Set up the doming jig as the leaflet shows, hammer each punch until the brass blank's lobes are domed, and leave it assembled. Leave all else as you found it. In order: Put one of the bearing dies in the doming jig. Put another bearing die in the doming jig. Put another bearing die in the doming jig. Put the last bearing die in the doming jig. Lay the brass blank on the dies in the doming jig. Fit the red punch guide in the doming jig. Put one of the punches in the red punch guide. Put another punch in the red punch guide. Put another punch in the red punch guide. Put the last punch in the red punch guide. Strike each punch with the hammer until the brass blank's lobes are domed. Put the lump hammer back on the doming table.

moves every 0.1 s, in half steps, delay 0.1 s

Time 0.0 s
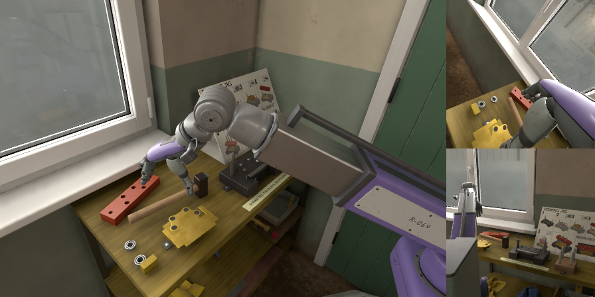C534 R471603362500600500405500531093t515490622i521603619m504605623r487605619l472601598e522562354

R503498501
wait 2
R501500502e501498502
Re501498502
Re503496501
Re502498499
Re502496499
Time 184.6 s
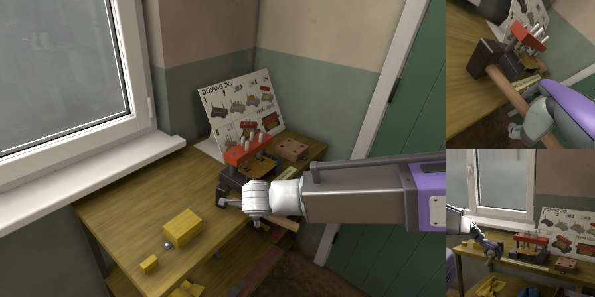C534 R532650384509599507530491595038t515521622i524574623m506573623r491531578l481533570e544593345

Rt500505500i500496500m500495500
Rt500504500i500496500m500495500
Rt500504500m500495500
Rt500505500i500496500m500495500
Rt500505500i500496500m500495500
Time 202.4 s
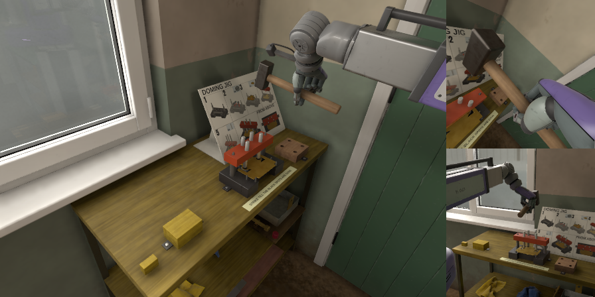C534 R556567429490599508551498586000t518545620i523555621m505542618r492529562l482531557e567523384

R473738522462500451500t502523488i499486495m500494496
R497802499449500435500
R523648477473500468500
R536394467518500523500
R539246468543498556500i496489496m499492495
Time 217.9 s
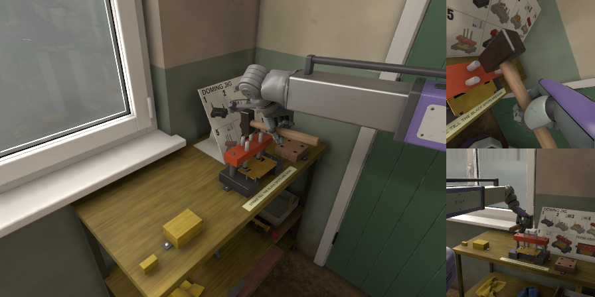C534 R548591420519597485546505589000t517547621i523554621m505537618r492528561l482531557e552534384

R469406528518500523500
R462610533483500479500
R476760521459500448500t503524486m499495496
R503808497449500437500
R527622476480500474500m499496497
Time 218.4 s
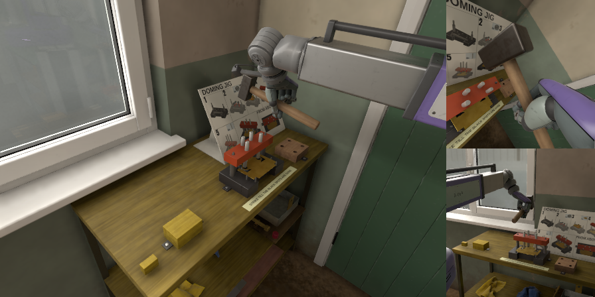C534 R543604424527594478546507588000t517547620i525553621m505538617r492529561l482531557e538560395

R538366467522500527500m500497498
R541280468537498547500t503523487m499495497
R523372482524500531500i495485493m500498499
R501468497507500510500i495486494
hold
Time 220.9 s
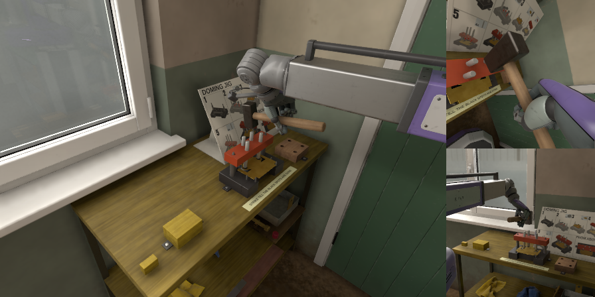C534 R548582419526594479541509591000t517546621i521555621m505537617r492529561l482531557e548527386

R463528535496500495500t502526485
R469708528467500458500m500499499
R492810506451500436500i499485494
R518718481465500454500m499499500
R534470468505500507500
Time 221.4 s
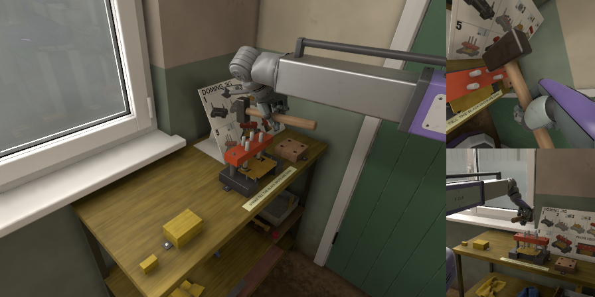C534 R544613423547581464543515589000t516548620i521556621m505538618r492529562l482531557e531566400

R535264470539500551500t503523487m499496498
R517212489548500562500i499482493m499496497
R485276515538500549500t501525486i500483494m500498498
R466466532506500508500
R466660532475500467500m500499499
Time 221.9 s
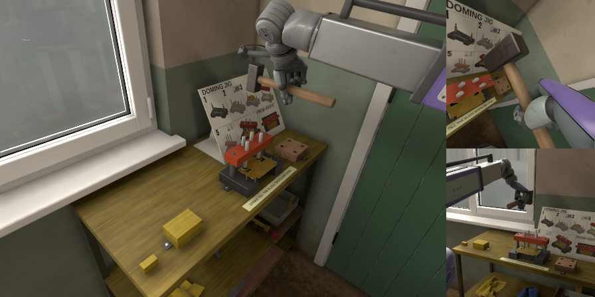C534 R545568422516598487540505592000t517547621i521556621m505538618r492529562l482531557e546524388

R484788513455500441500t502526485i497486494m500498498
R512772488457500444500
R531550472492500490500
R538310467530500540500t503523487m499496498
R525212481545500561500i496485494
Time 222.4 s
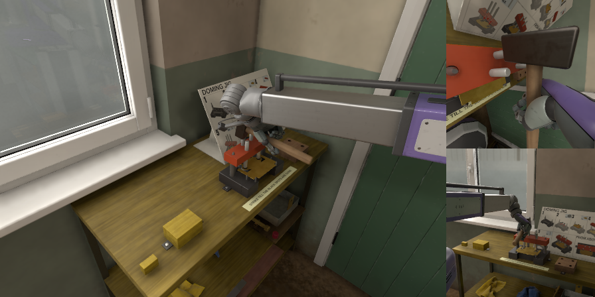C534 R546607420543584467543513589000t517548620i524555621m505539618r492528561l482531557e540549393

R493234509545500559500t501524486m500499500
R469408528516500522500t502524486m500498499
R463606535484500478500i494487495
R476760521460500445500m499495497
R504804494449500437500
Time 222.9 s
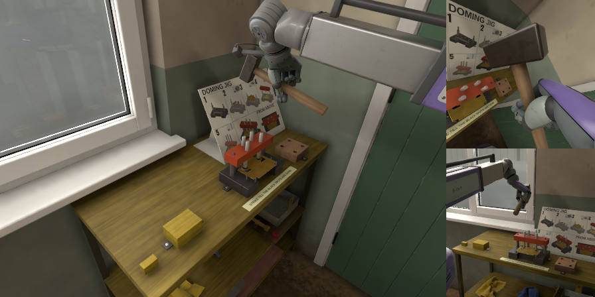C534 R542587424530592477541509591000t517549620i526552620m505539618r492528561l482531557e536545396

R528628473478500474500i494487495
R538362467523500529500
R539278468537500547500t504522488m499494496
R521374483521500530500i496484493m500498498
R501470497507500510500t504523487
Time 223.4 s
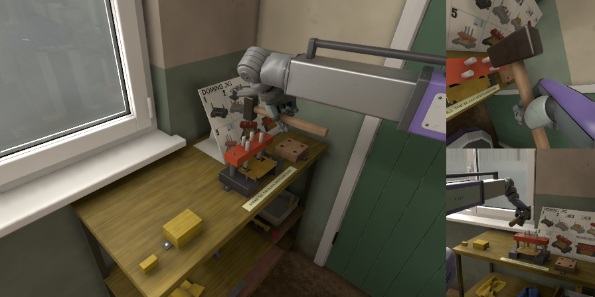C534 R549588418532592475541510591000t516549620i523554621m505538618r492529562l482531557e545538388

hold
hold
R485390517513502516500
R472318531519502525500
R467440536503502503500
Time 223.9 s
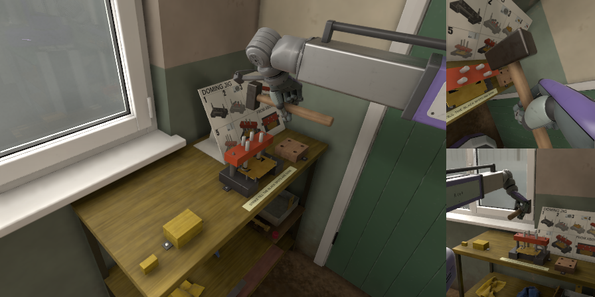C534 R546574421525595480541508591000t516548620i523555621m505538618r492528561l482531557e545521389

R469636530476500469500
R484778513456500443500
R511786489454500441500
R531572470488500488500
R540320466530500540500t504521488m499495497
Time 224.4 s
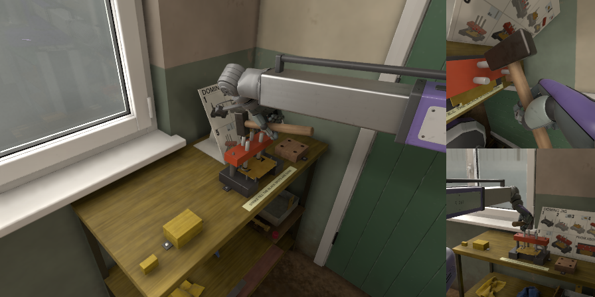C534 R544615423554573458546517587000t515550619i523555621m505540618r492529562l482531557e529563402

R526214480547500560500i497484494
R495240509546500557500t503524486m500498499
R469410528517500521500
R463602535485500480500
R478756520459500448500i495487495m499496498
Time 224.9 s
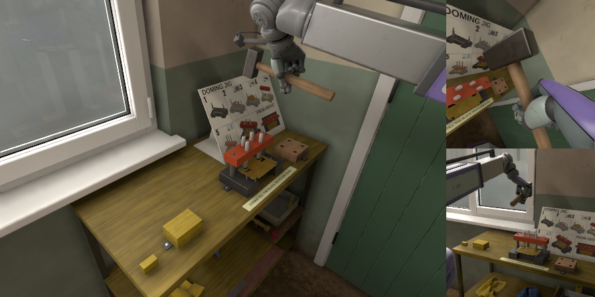C534 R543572423526594479542508591000t516549620i525553621m505539618r492529562l482531557e539530395

R504806494449500437500
R528622473481500475500
R538358467524500531500i498484494
R529222477545500559500t505523487m499496497
R499224503547500560500m500499499
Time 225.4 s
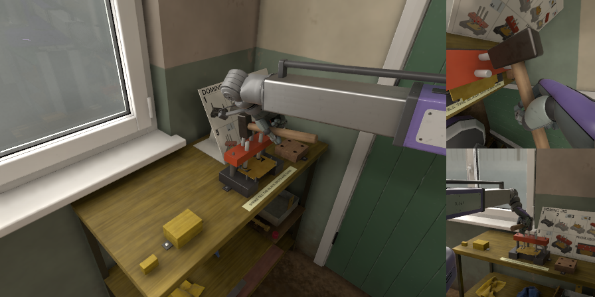C534 R547592420540586468543513589000t516547620i522555621m505537618r492528561l482531556e541536392

R473374524523500529500t504525486
R463566535490500487500
R473732524463500453500
R498816501450500434500
R525672477474500463500
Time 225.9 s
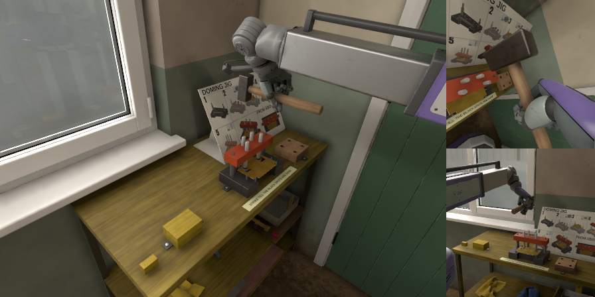C534 R542599425544583465544514589000t516548620i522555621m505538618r492529562l482531557e529559402

R538404467516498522500
R534236473541498556500t505522487m499496497
R507218497547500560500t504524486m500498499
R475338523529502538500t504525486m500499500
R463530535496500495500
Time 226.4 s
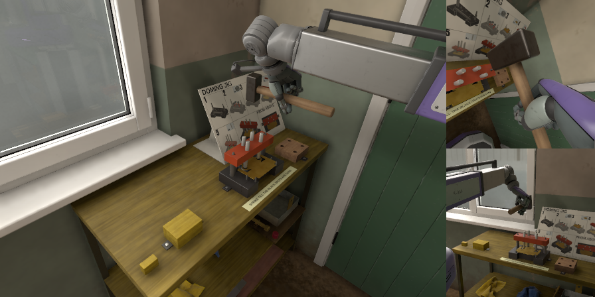C534 R547574420528593478541509591000t516547621i522555621m505537617r492528561l482531557e544526390

R470702528468500459500m500499499
R493802503452500438500
R520714481466500456500
R534458468508500510500
R535258470539500551500t505523487m499496498
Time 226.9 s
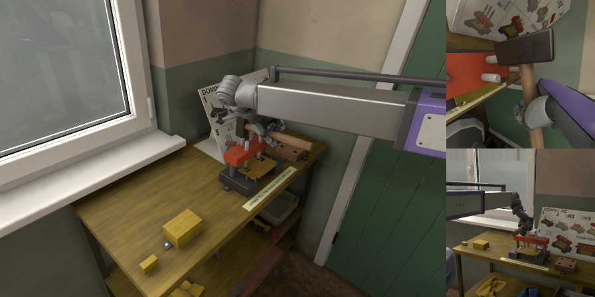C534 R544614423553574458546517587000t516549620i522555621m505539618r492529562l482531557e528566403

R512218493547500560500t505524486m500498499
R482296519537500545500
R464492533503500503500
R467670529473500466500
R489788509454500441500
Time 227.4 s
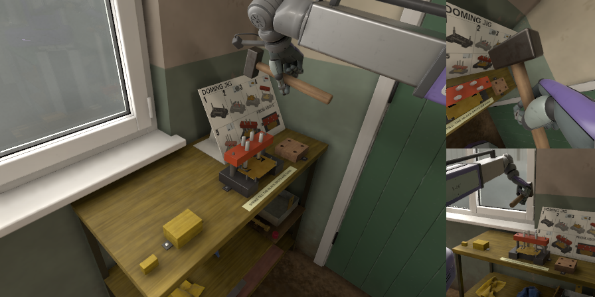C534 R543577424530592477542509590000t516548621i522555621m505538618r492529562l482531557e536535397

R515754485459500448500
R533520471497500497500
R537284469537500545500m499497498
R520210485548500562500
R486270513540500553500t504525485m500499499
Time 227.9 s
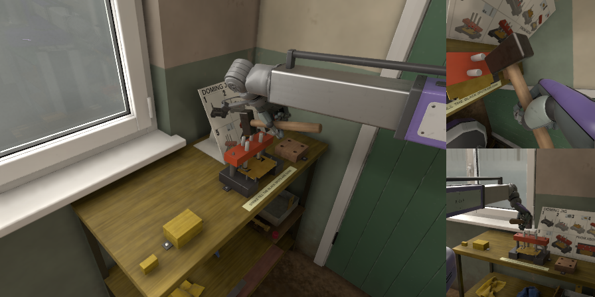C534 R548586420537588471543511590000t517547621i522555621m505538618r492528561l482531557e543531391

R466452532509500511500
R465636534479500472500
R483774516457500444500
R511784489454500441500
R531570470489500485500
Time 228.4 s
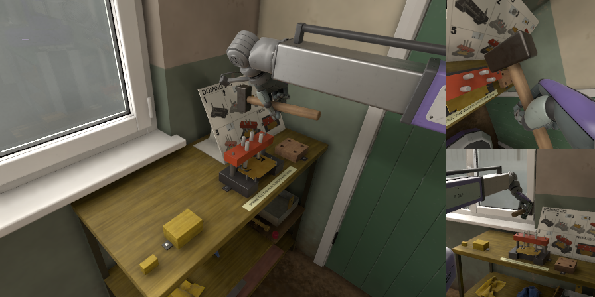C534 R543605424548579462545515588000t517548620i522555621m505538618r492529562l482531557e528564403

R540326466529500538500t505524486
R536294472534500544500m499496498
R518400486518500523500m500499500
hold
Rm500498499
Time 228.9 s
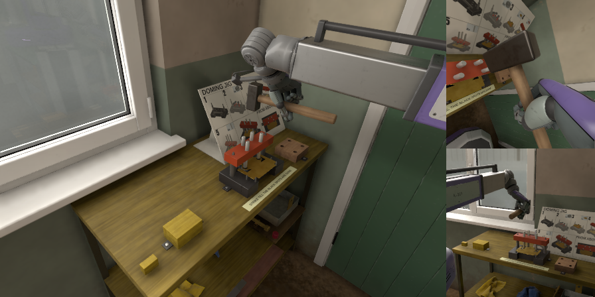C534 R549585418536589472543511590000t517548620i522555621m505538618r492529561l482531557e542537391

R499488503502500504500
R487414510520498526500
R471334523537496552500
R464428528521496530500
R463614531487498484500
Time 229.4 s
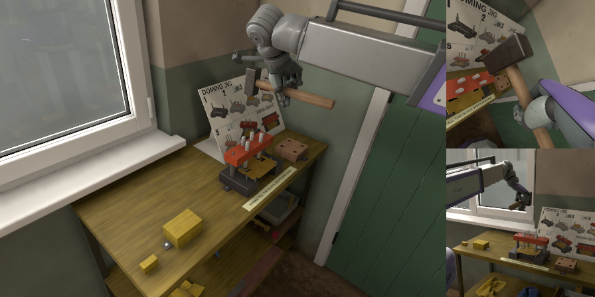C534 R544566423518597486539506592000t517547621i522555621m505538618r492529562l482531557e546521389

R477768518459500448500
R505816496449500437500
R528624473481500475500
R537368465523500529500
R530224474545500559500m499496497
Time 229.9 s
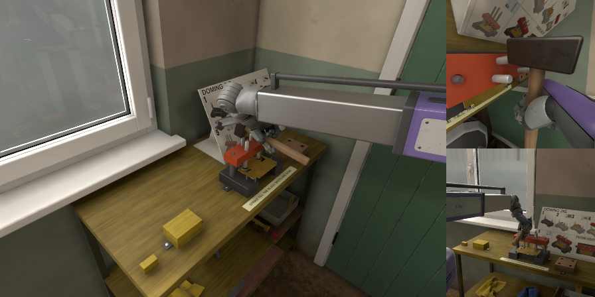C534 R543616423548579462543517589000t516549620i522555621m505540619r492529562l482531557e530565401

R503220501547500560500m500499499
R476346525527500534500
R463554535492500490500
R471728525463500455500m500498499
R496816502449500435500
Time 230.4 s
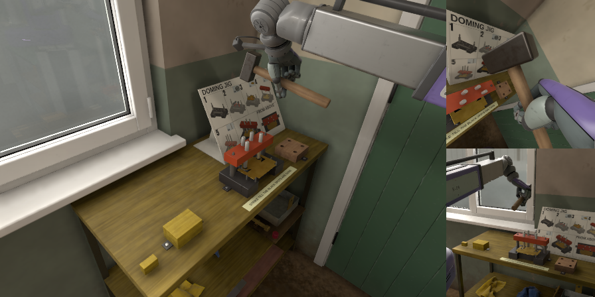C534 R542575424522596482539508592000t517547621i522555621m505538618r492529562l482531557e543527391

R522696480
R532438469510500513500
R533250471541500552500m499497498
R514206492548500562500
R484286518537500547500m499497497
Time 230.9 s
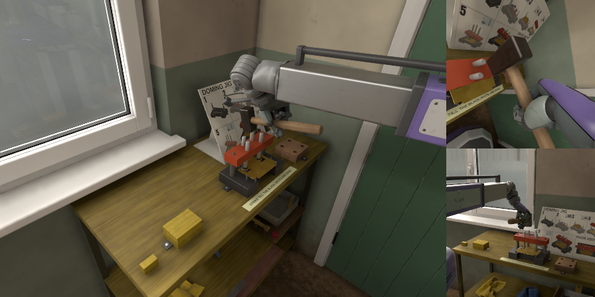C534 R546585420529593477540510591000t517547621i522555621m505537618r492528561l482531557e546529388

R466492534503500503500
R465682530472500464500m500497498
R487802510452500438500
R515756485459500448500
R532524469496500495500t504526485
